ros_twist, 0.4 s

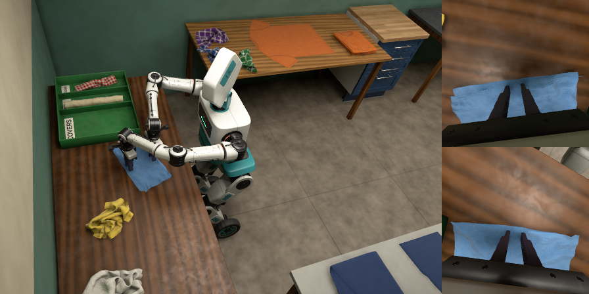R 430 -30 16, 6 2 -100, -28 96 0, 29. L 570 9 17, 0 0 -100, 29 -96 0, 30. Base. Camera 686 1254 1606, -31 -59 -74, -93 34 12

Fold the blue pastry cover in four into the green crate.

right_twist: {linear: {x: 0.000, y: 0.000, z: -0.008}, angular: {x: 0.00, y: 0.00, z: 0.00}}
right_gripper: {position: 0.022}
left_twist: {linear: {x: 0.000, y: 0.000, z: -0.008}, angular: {x: 0.00, y: 0.00, z: 0.00}}
left_gripper: {position: 0.023}
cmd_vel: {linear: {x: 0.000, y: 0.000}, angular: {z: 0.000}}
